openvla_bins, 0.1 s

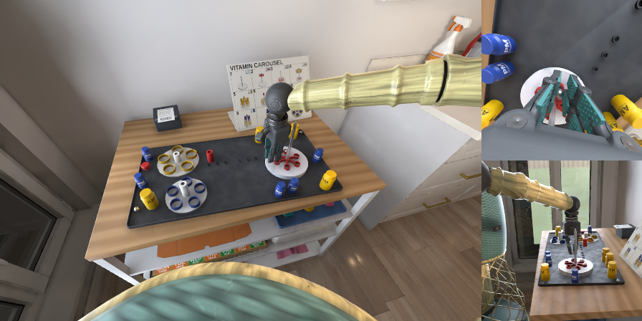R 121 -20 715, 3 69 73, -36 -67 65, 14. Camera 1372, 0 -70 -71

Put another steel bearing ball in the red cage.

130 131 133 128 128 128 1
